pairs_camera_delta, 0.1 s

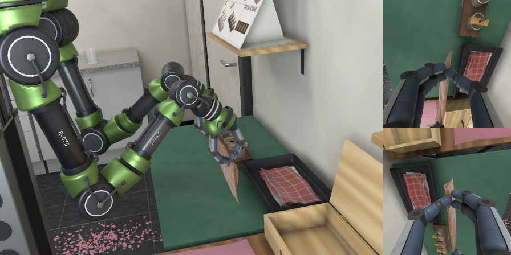R 113 86 1125, 29 88 38, -94 33 -5, 0, tips 0 -1 142, 12 16 145, -12 14 145. L 73 16 1314, 29 88 38, 94 -33 6, 0, tips 0 4 143, 12 -12 144, -12 -7 147. Base. Camera 695, -10 -92 -37

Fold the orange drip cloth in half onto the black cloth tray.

R: position x=+36 y=-12 z=-1 rotation rx=+0.7 ry=+1.3 rz=-3.5 thumb thumb_x=+0 thumb_y=+7 thumb_z=-4 index index_x=+0 index_y=-7 index_z=-2 middle middle_x=+0 middle_y=-8 middle_z=-3 | L: position x=+37 y=-12 z=+0 rotation rx=+0.7 ry=+1.3 rz=-3.5 thumb thumb_x=+0 thumb_y=-10 thumb_z=-5 index index_x=+0 index_y=+1 index_z=+0 middle middle_x=+0 middle_y=+14 middle_z=-6 | base forward=+0 left=+0 turn_left=+0.0
